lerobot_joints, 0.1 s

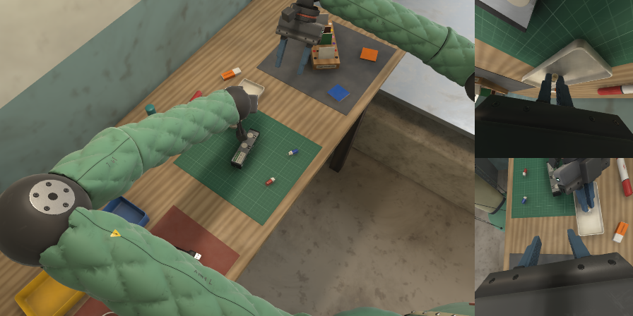R joints 85 11 -67 71 -68 102 -74, 817 146 127, -44 36 -82, 64 77 0, 52. L joints -45 133 31 116 65 -30 64, 817 289 20, 62 -19 -76, 29 96 0, 11. Torso joints 463. Camera 155 405 869, 49 -7 -87, -22 -97 -5
{"right_j1.pos": 84.6, "right_j2.pos": 10.9, "right_j3.pos": -66.9, "right_j4.pos": 71.1, "right_j5.pos": -68.2, "right_j6.pos": 101.6, "right_j7.pos": -74.1, "right_grip.pos": 47, "left_j1.pos": -45.5, "left_j2.pos": 132.7, "left_j3.pos": 31.4, "left_j4.pos": 116.3, "left_j5.pos": 65.4, "left_j6.pos": -30.1, "left_j7.pos": 64.0, "left_grip.pos": 10, "t1.pos": 462.6}

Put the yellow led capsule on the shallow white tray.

{"right_j1.pos": 84.6, "right_j2.pos": 10.9, "right_j3.pos": -66.9, "right_j4.pos": 71.1, "right_j5.pos": -68.2, "right_j6.pos": 101.6, "right_j7.pos": -74.1, "right_grip.pos": 47, "left_j1.pos": -45.4, "left_j2.pos": 132.7, "left_j3.pos": 31.4, "left_j4.pos": 116.3, "left_j5.pos": 65.4, "left_j6.pos": -30.4, "left_j7.pos": 64.4, "left_grip.pos": 23, "t1.pos": 462.7}
